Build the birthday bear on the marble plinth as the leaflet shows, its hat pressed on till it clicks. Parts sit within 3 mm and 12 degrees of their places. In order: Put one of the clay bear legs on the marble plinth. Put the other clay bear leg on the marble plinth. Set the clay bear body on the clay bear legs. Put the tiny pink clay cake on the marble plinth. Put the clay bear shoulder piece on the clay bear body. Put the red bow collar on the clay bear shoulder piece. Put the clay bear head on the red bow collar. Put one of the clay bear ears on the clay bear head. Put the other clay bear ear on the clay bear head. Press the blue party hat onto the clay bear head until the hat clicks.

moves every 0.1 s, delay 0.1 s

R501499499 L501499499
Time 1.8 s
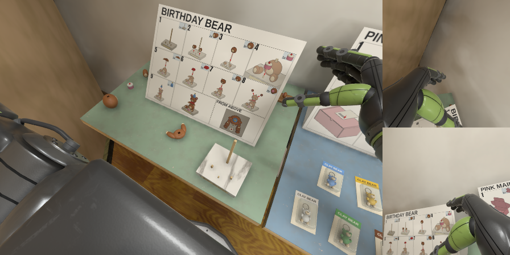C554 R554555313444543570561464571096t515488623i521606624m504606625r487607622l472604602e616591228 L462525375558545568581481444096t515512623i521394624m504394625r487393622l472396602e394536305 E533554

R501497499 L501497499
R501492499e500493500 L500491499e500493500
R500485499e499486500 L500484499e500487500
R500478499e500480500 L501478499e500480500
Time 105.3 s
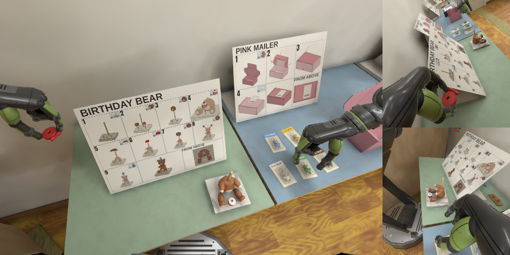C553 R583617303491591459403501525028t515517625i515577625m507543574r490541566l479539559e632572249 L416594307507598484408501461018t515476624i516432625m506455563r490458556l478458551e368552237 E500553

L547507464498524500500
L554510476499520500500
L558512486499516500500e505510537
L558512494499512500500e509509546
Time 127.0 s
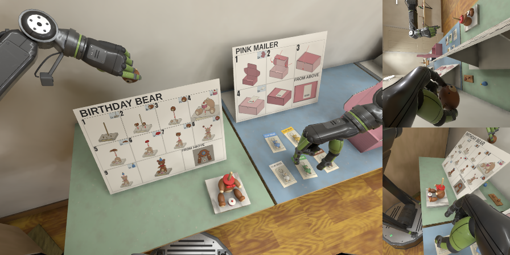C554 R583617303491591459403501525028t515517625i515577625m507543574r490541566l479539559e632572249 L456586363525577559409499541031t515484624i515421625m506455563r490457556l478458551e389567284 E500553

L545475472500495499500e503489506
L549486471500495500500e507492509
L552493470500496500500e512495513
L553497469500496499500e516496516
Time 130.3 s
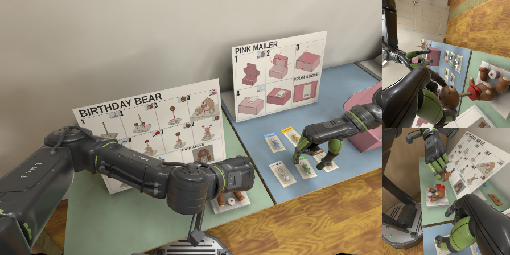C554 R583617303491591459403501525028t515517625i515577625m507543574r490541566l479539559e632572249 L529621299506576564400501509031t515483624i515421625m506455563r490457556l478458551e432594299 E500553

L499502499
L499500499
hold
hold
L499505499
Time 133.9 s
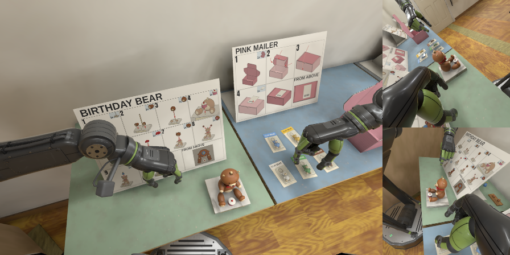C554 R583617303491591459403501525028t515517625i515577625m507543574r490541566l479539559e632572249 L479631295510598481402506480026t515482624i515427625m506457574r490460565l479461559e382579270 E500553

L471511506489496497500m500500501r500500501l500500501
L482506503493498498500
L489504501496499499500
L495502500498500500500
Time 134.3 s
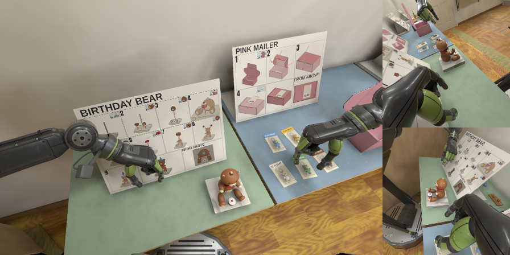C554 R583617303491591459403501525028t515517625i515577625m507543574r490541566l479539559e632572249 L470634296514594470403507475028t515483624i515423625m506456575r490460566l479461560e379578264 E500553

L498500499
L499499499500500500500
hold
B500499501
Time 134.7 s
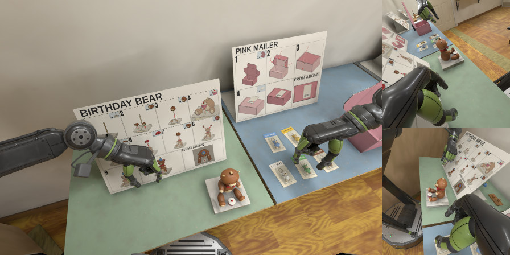C554 R583618303491591459403501525028t515517625i515577625m507543574r490541566l479539559e632572249 L469635296514594469403507475028t515483624i515423625m506456575r490460566l479461560e379578264 E500553

B501494507
B503484519
B506472533
B508461546
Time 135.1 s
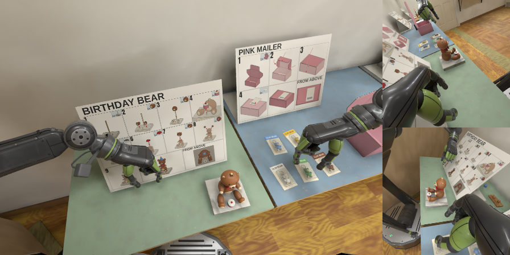C553 R584617304491591459403502525028t515517625i515577625m507543574r490541566l479539559e634572250 L470635297515594469403507475028t515483624i515423625m506456575r490460566l479461560e381578265 E500553

B510452556
B512446563
B513443567
B513444568
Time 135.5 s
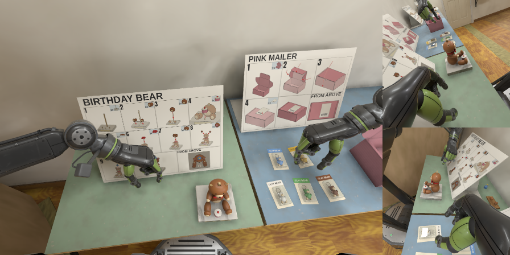C553 R583618304491591459403501525028t515517625i515577625m507543574r490541566l479539559e632572250 L469634297514594469403506475028t515483624i515423625m506456575r490460566l479461560e378578265 E500553

B512446565
B511451559
B509458550
L498500499 B507467540
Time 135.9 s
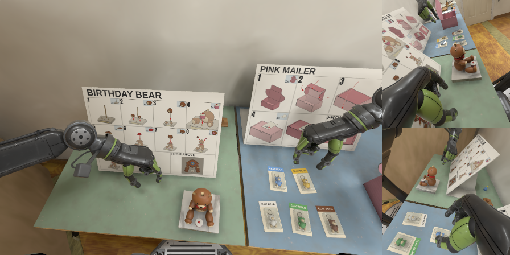C554 R583618303490591459403501525028t515517625i515577625m507543574r490541566l479539559e631572249 L469635296514594469403506475028t515483624i515423625m506456575r490460566l479461560e377578264 E500553

B505478526
B502490512
hold
hold
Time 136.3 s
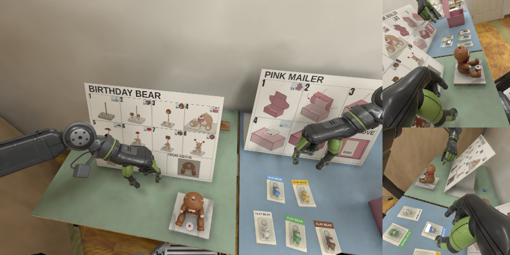C554 R582618303491591459403501525028t515517625i515577625m507543574r490541566l479539559e631572249 L468635296514594469403506475028t515483624i515423625m506456575r490460566l479461560e377577263 E500553

hold
hold
hold
hold
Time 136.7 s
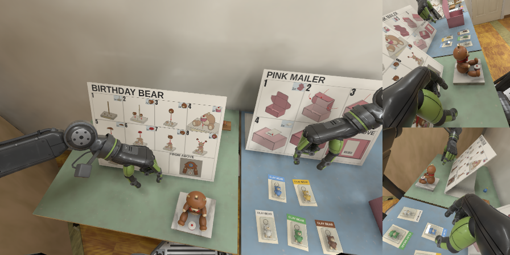C553 R583617303491591459403501525028t515517625i515577625m507543574r490541566l479539559e632572249 L470635296514594469403507475028t515483624i515423625m506456575r490460566l479461560e379578264 E500553

hold
hold
E500501
E500512
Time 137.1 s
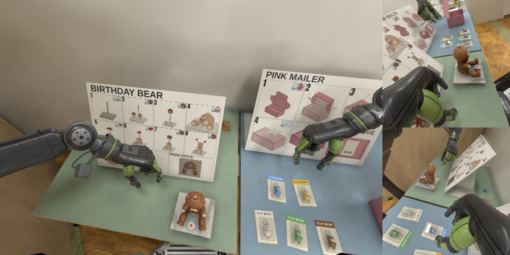C554 R583617303491591459403501525028t515517625i515577625m507543574r490541566l479539559e632572249 L470635296514594469403506475028t515483624i515423625m506456575r490460566l479461560e379578264 E500553

E500533
E500550
E500550
hold
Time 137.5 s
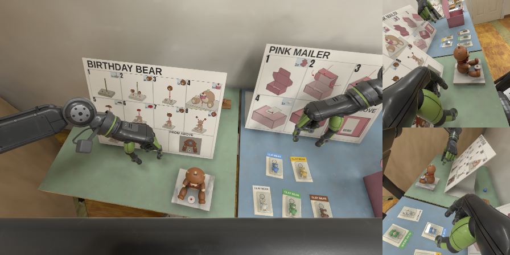C563 R583614306491591459403501525028t515517625i515577625m507543574r490541566l479539559e632569252 L469631299514594469403506475028t515483624i515423625m506456575r490460566l479461560e378574266 E500563

hold
hold
hold
hold
hold
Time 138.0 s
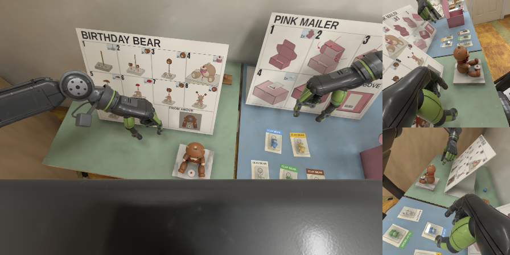C566 R583613307491591459403501525028t515517625i515577625m507543574r490541566l479539559e632568253 L469630299514594469403506475028t515483624i515423625m506456575r490460566l479461560e378573267 E500566

hold
R487500509500505497500t500506500i500495500
R474501519500511494500
R463502529500516491500t500506500i500495500
R458503535500519489500t500505500i500495500
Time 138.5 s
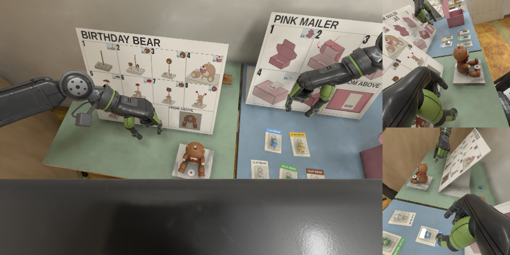C566 R574614314492591460408509538020t515523625i515572625m507543574r490541566l479539559e629573259 L469630300514594469403506475028t515483624i515423625m506456575r490460566l479461560e378573267 E500566

R455504537500520489500t500502500i500498500
R456504537499520490500t501507499i501493499m500500498r500500499l500500499
R458504537498519490500t500503499i500497499m499500500r500499500l501500500
R462505535497518491500t501508498i501493498m500500499r500500498l500500499
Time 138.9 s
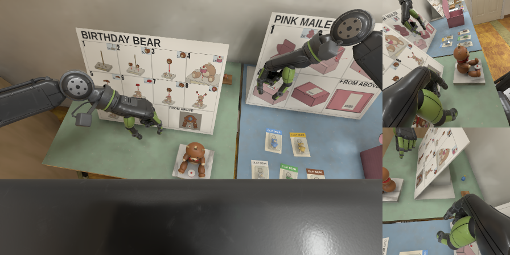C566 R558616329494591460423522560012t515528624i516567625m507543573r490541566l478539559e621579271 L469630299514594469403506475028t515483624i515423625m506456575r490460566l479461560e379573267 E500566

R466505531498517493500t500498500i500501500m500500501r500500501l500500501 L500499499
R471506528498516494500i499502501r500500501
R474507527497515495500r500500501
R476508527497515496500
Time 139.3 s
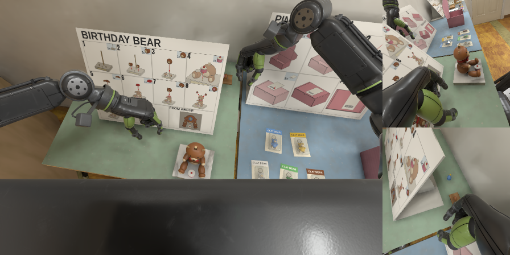C566 R544619342493590457443532575012t515528624i515567625m506543574r490540566l478539560e608583286 L469630299514594469403507475028t515483624i515423625m506456575r490460566l479461560e379573267 E500566

R477510528498516498500
R480512527498516499500
R483515526499517500500
R485518526501518501500
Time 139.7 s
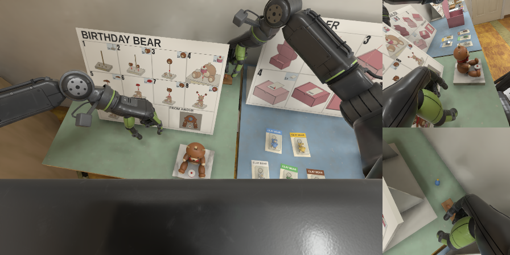C566 R534624354485588455463537585013t515527624i515567625m507543574r490540566l478539560e597585295 L470630299514594469403507475028t515483624i515423625m506456575r490460566l479461560e379573267 E500566

R488522524503518503500
R491525522505518504500
R494524517507517504500
R497520511508514504500
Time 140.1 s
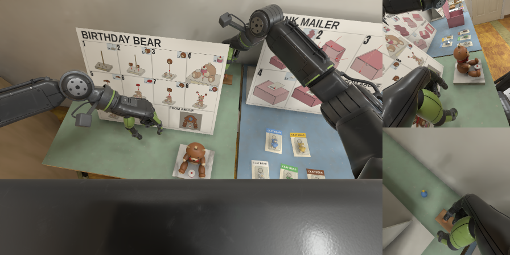C566 R528634365471589465485532594013t515527624i515567625m507543574r490540566l478539560e589589297 L470630299514594469403507475028t515483624i515423625m506456575r490460566l479461560e379573267 E500566

R498514505507510503500
R500509502506507502500
R500504501
hold
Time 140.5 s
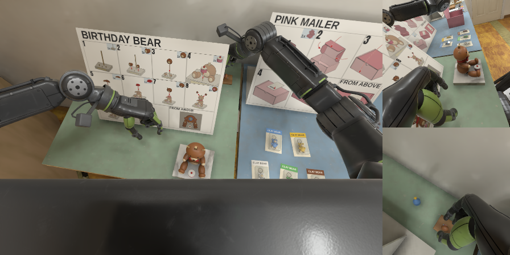C566 R527640369463590478497523597013t515527624i515567625m507543574r490540566l478539560e589595293 L470630299514594469403507475028t515483624i515423625m506456575r490460566l479461560e379573267 E500566

hold
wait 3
R503499499
hold
hold
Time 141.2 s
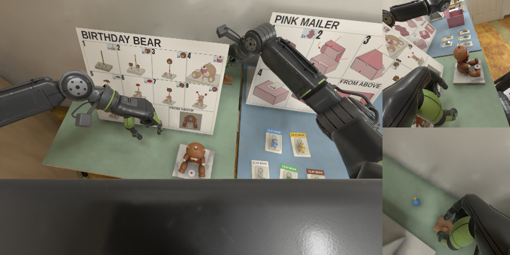C566 R528640369463590478497522597013t515527624i515567625m507543574r490540566l478539560e589595292 L470630299514594469403507475028t515483624i515423625m506456575r490460566l479461560e379573267 E500566

hold
R502508499505504501500
R504516499510507502500
R505517497511508503500
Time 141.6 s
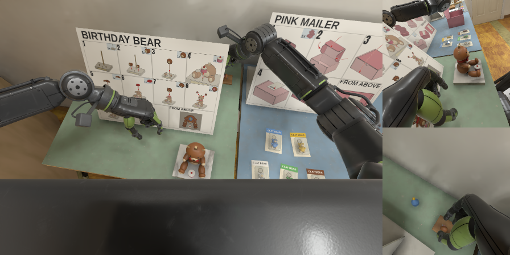C566 R528641369463591481499520598013t515527624i515567625m507543574r490540566l478539560e590596291 L470630299514594469403507475028t515483624i515423625m506456575r490460566l479461560e379573267 E500566

R504512497510507502500e507511484
R502510496509505502500t500505499i501495499m500500499r500500499l500500499
R501508497508504501500t500500501i500499500m499500500r499500500l501500500
R501505498505503501500t500504499i501495499r500500499l500500499
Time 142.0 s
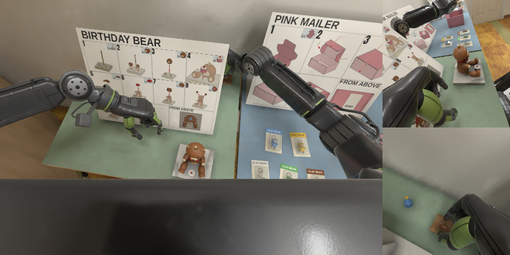C566 R529648369459591500509504600010t515529624i515565625m506543574r490540566l478539559e593602283 L470630299514594469403507475028t515483624i515423625m506456575r490460566l479461560e379573267 E500566

Rt501509498i501492498m500500497r500500497l500500497
Rt501513496i501488497l501500497
Rt501511497m501500497r500500497
R501500499t500507498i501495499m500500497r500500497l501501498
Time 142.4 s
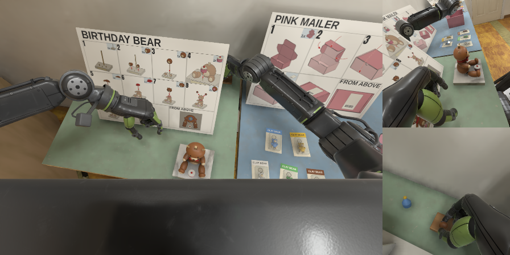C566 R529649369458591504511501599002t516534623i516558623m506543571r490540563l479539557e593603282 L470630299514594469403507475028t515483624i515423625m506456575r490460566l479461560e379573267 E500566

R501499499499499499500t500509497i501494498m500500497l500500498
R500493500495496498500m500500497r500500497l500500498
R499485502491493498500t500508498m500500497r500500497l500500498
R499481503489491497500t501506499i501495499m500500497l500501498
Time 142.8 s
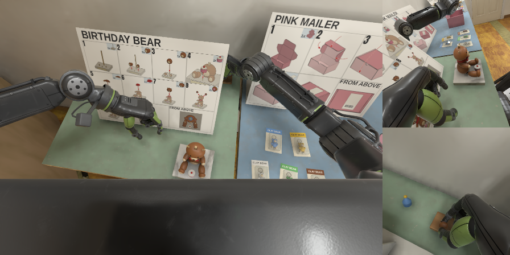C566 R529647369459591498507505600001t515535623i516559624m507543567r490540560l479540554e593600286 L470630299514594469403507475028t515483624i515423625m506456575r490460566l479461560e379573267 E500566

R499483502490490496500t500504499i500496499m500500497r500501498l500501498
R499489501494493497500t500501500i500499500m500501498
Rr500501499l500501499
Rt500503500i500497500m500501500r499502500
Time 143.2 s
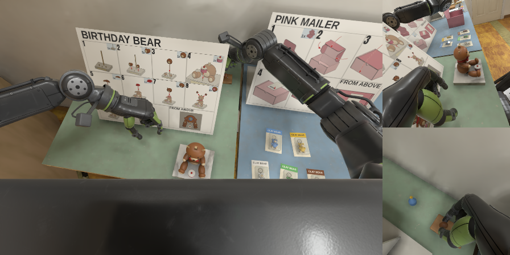C566 R529642369465592483497517598003t515534623i516559624m507544564r490541558l478541552e591595291 L470630299514594469403507475028t515483624i515423625m506456575r490460566l479461560e379573267 E500566

Ri500497499m500500501
R501497499499499500500i501496499l500500501
R502489498496493498500t501504499i501495499
R503478495493485496500
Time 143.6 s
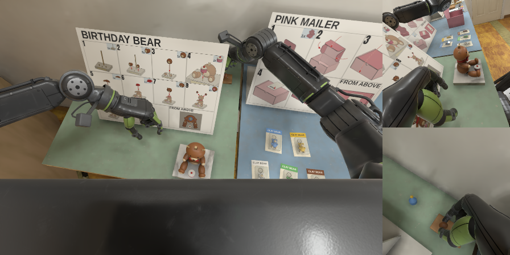C566 R529642369465592482496518598003t515534624i516559624m507544564r490542558l478541552e591595291 L470630299514594469403507475028t515483624i515423625m506456575r490460566l479461560e379573267 E500566

R505472492492479495500t500505499
R507472488493476495500
R510474483497474495500
R512477479500474497500t501506498i501493498r500500499l501500499
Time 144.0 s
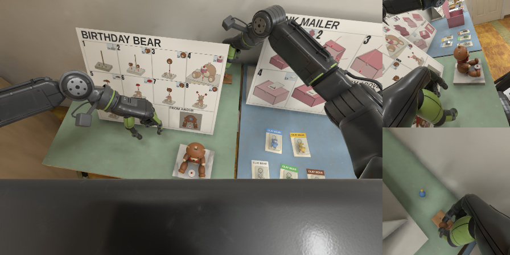C566 R531632365479591465471529591002t515534624i516559625m507544565r489543558l478541553e591587297 L470630299514594469403507475028t515483624i515423625m506456575r490460566l479461560e379573267 E500566

R513481475503474499500t501508497i501492497m500501499
R513484473505475500500t501509497i501491497r500500498
R513487470507474501500t501510497i501490496m500501499
R513489467508473502500t501512497i502489496m500500499r500501499
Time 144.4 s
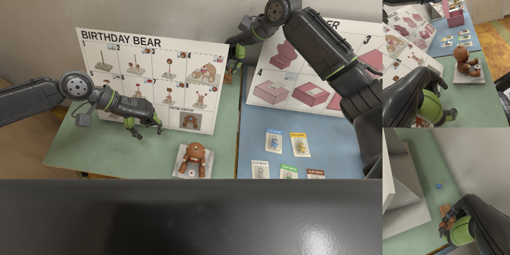C566 R537624355496593463440527575002t515535624i516559625m507545564r490542557l478541552e597584295 L470630299514594469403507475028t515483624i515423625m506456575r490460566l479461560e379573267 E500566

R512492465508472504500t501512496e525497480
R511493464508473505500i502488496
R508494465508474505500l500500499
R504495467507475505500
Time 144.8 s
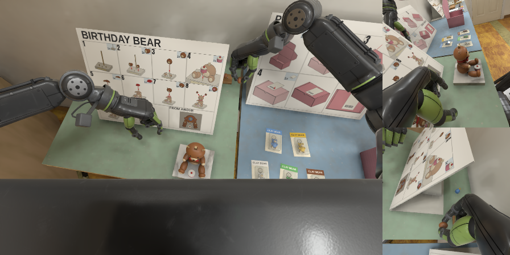C566 R543620340504597477411514543002t515535624i516558625m507545563r490543556l478541551e610583285 L469630299514594469403507475028t515483624i515423625m506456575r490460566l479461560e379573267 E500566

R499495468506475506500
R496496467506475506500
R494496467506475505500
R492496467506476505500
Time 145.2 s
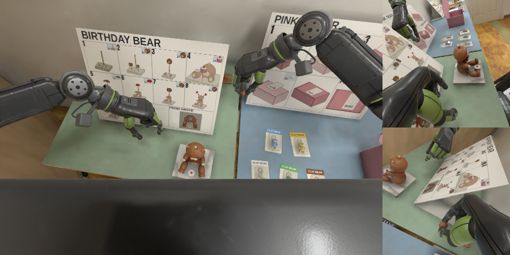C566 R542619328503599488401505513002t515535624i516558625m507545563r490543556l478541550e614583280 L469630299514594469403507475028t515483624i515423625m506456575r490460566l479461560e379573267 E500566

R489497467505475505500t501510497i501490496
R486497467505474506500t501508498i501491497
R482497464505471507500t501510497i502490496
R478497459506467507500t501506498i501494498
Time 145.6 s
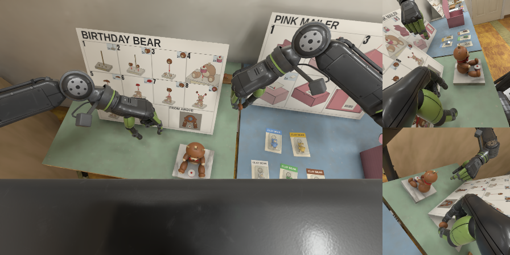C566 R537617313497600498405497470002t515534624i516558625m507545563r490543556l478541550e614586278 L469630299514594469403507475028t515483624i515423625m506456575r490460566l479461560e379573267 E500566

R474498457505464508500t501505499i501495499l500500501
R471498456504463509500i501496499m500500501r500499500
R471498458503465509500i501495499r500499501
R473498461502467508500t501507498i501493498
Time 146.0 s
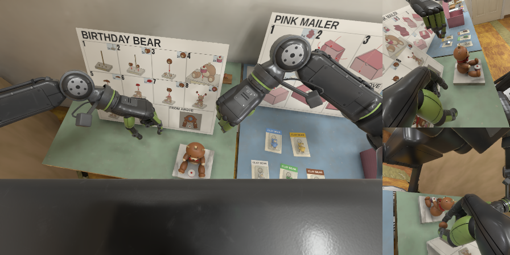C566 R525617295485599500434490425003t516534624i516559625m507545563r490543556l478541551e606591282 L469630299514594469403507475028t515483624i515423625m506456575r490460566l479461560e379573267 E500566

R478500471501475507500t501509497i501492497
R483502481500483505500t501510497i501490496m500500499r500501499
R489504490500492502500t501511497i502489496
R494505497500497501500t501506498i501493498
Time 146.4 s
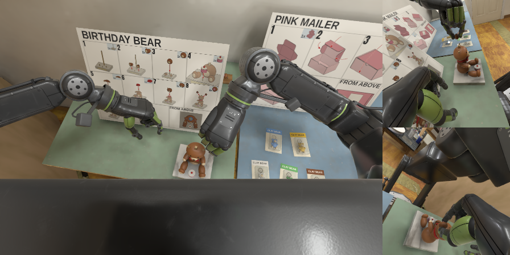C566 R516617284477597495464487408002t516535624i516558625m507545563r490543557l478541551e597596287 L470630299514594469403507475028t515483624i515423625m506456575r490460566l479461560e379573267 E500566

R498504499t500504499i500496499
Rm500500501r500499501
Rm500500502l501500501
Rt500506498i501494498
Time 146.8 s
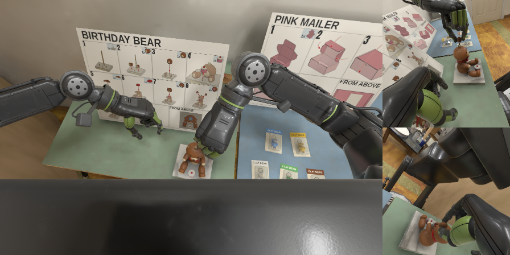C566 R515619284477597495465487407003t516534624i516559625m507545563r490543557l478541551e596596286 L470630299514594469403507475028t515483624i515423625m506456575r490460566l479461560e379573267 E500566

hold
R500499500
R499499500499501501500
R498500500
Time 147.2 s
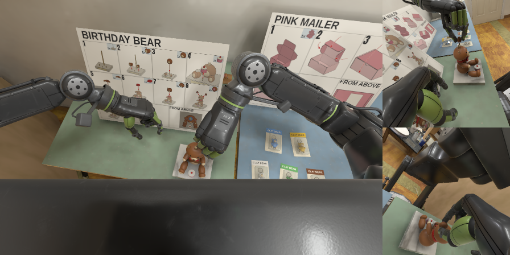C566 R514619284477597495464486408002t515534624i516559625m507545565r490542557l478541552e596597286 L470630299514594469403507475028t515483624i515423625m506456575r490460566l479461560e379573267 E500566

R498502499
R497503499
R497503500
R497503500
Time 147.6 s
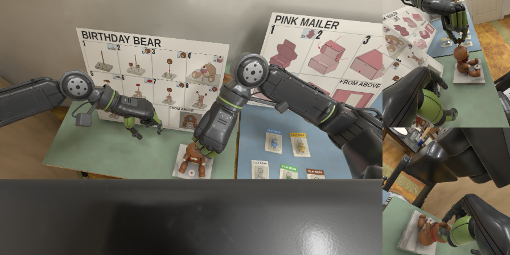C566 R513620284476597494464485408002t515534624i516559625m507545565r490542557l478541552e595597286 L470630299514594469403507475028t515483624i515423625m506456575r490460566l479461560e379573267 E500566

R498503499
R499502499
hold
R501499499
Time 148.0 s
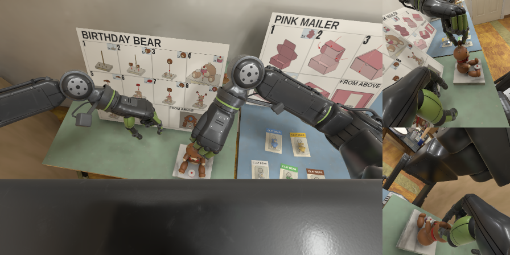C566 R512621284476597494464485408002t515534624i516559625m507545565r490542557l478541552e595598286 L470630299514594469403507475028t515483624i515423625m506456575r490460566l479461560e379573267 E500566

Rt501508498i501492498
Rm500500499r500501499l500500499
hold
hold
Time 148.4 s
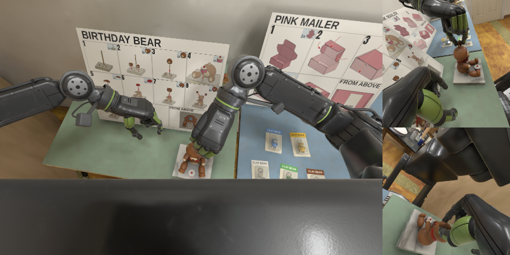C566 R512621284476597494464485408002t515534624i516558625m507545564r490543557l478541551e595598286 L470630299514594469403507475028t515483624i515423625m506456575r490460566l479461560e379573267 E500566

hold
Rt500507498m500500499r500500499
Rt500503499i500497499
Rt500499500i500501500m500500501r500500501
Rt500498500i500503500m500500501r500500501
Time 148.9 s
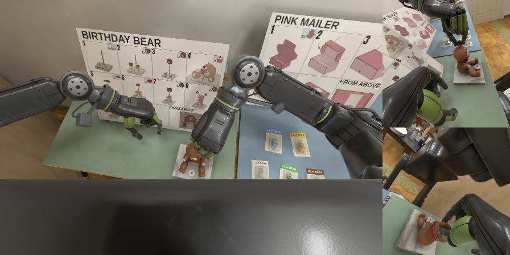C566 R512621284476597494464485408003t515534624i516559625m507545563r490543556l478541551e595598286 L470630299514594469403507475028t515483624i515423625m506456575r490460566l479461560e379573267 E500566

Rt500496500i499504500
Rt500494500i499506500m500500502r500499502l500499501
Rt500496500r500500503l500499503
Rm500497505r500498505l501498504
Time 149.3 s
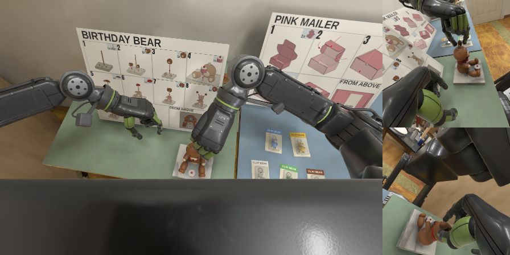C566 R512621284476597494464485408011t515529624i515564625m507545565r490542558l478541552e595598286 L470630299514594469403507475028t515483624i515423625m506456575r490460566l479461560e379573267 E500566

Rt500499500m499498505r500500504l501499505
R502494500m499500503r500500502
R504486500t500498500i500501500m500500502r500500502l500500503
R509480504500503500500m500500502
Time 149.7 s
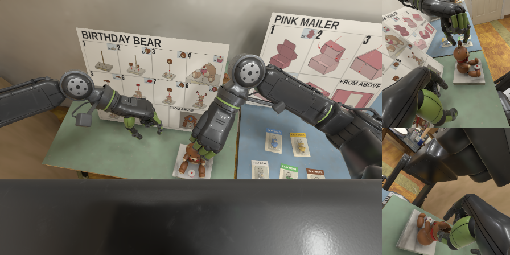C566 R513619284476597494464486408013t515527624i515567625m506543570r490542563l479539558e595597287 L470630299514594469403507475028t515483624i515423625m506456575r490460566l479461560e379573267 E500566

R515479511501507502500r500500502l500500502
R523490522502514504500m500500502r500499502
R529506534503521506500m500500502
R533517542504526507500
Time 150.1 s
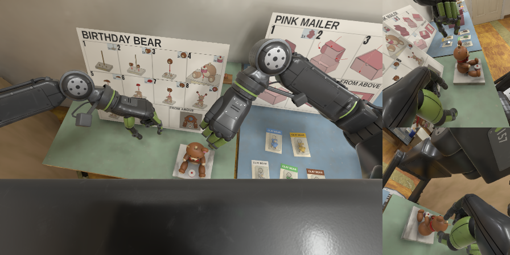C566 R521615294471596502447486416014t515526624i515567625m507542572r490541565l478539559e606593281 L470630299515594469403507475028t515483624i515423625m506456575r490460566l479461560e379573267 E500566

R532520544505528507500m500501502
R529520543506528506500
R525518541507526504500
R521517539507524503500
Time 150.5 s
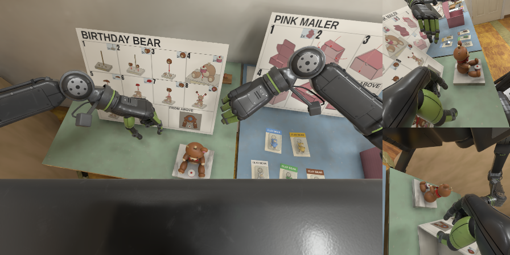C566 R533623314467592522420485442014t515526624i515567625m507543574r490541566l478539559e616591267 L469630299514594469403507475028t515483624i515423625m506456575r490460566l479461560e379573267 E500566

R516515536506521502500
R510514533506520500500
R506513533506519499500
R503514533505519499500
